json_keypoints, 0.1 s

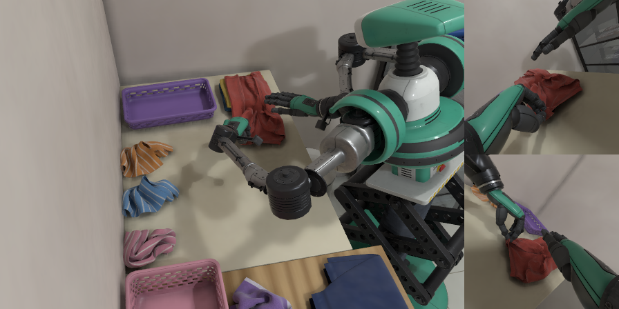R 379 151 834, 39 7 -92, 90 16 40, 29, tips 56 104 74, 27 144 97, 5 153 102, -18 144 98, -40 123 85. L 451 274 790, 7 -36 -93, -51 79 -35, 0, tips 14 -47 121, 21 -56 125, 4 -56 125, -12 -50 122, -28 -53 109. Base. Camera -289 1068 1772, 51 -51 -69, -70 -71 0
{"right": {"points": [331.4, 142.8, 944.4, 356.6, 147.4, 824.6, 401.1, 155.3, 844.4], "thumb": [55.9, 103.9, 74.3], "index": [26.7, 143.6, 96.8], "middle": [4.8, 152.9, 101.7], "ring": [-17.5, 144.5, 97.8], "little": [-40.0, 123.1, 85.3]}, "left": {"points": [442.6, 317.8, 901.4, 446.1, 281.9, 786.5, 456.2, 266.1, 793.5], "thumb": [14.0, -47.2, 120.9], "index": [21.2, -55.8, 125.3], "middle": [4.2, -55.9, 125.4], "ring": [-12.5, -50.5, 121.7], "little": [-27.7, -52.8, 109.3]}, "base": [0.0, 0.0, 0.000]}

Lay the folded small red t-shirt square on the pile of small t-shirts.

{"right": {"points": [325.5, 155.1, 949.2, 350.3, 159.1, 829.4, 394.9, 164.5, 848.7], "thumb": [55.9, 104.2, 74.4], "index": [26.6, 143.8, 96.6], "middle": [4.7, 152.7, 101.6], "ring": [-17.8, 144.3, 97.7], "little": [-40.0, 123.1, 85.5]}, "left": {"points": [442.5, 317.8, 901.6, 446.0, 282.1, 786.7, 456.3, 266.1, 793.8], "thumb": [17.9, -59.8, 115.1], "index": [20.0, -44.1, 120.4], "middle": [4.6, -49.7, 122.7], "ring": [-12.5, -51.1, 121.7], "little": [-27.6, -53.7, 109.3]}, "base": [0.1, 0.0, 0.000]}
